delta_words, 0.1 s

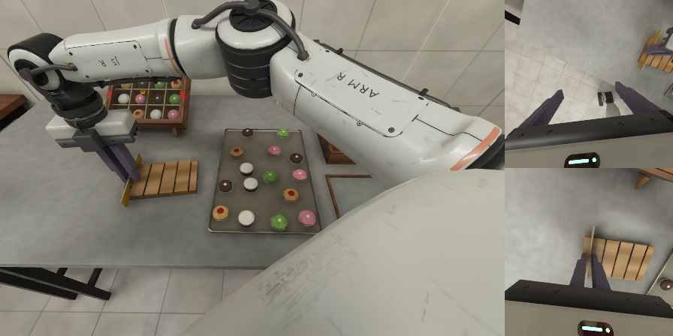R -292 379 304, 0 100 0, 99 0 12, 13. L -470 209 108, 0 100 0, 83 0 55, 128. Head -33 49. Camera 411, 0 76 65, 100 0 0

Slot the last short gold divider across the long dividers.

R away 1 close 13 L right 0 tipaway 0
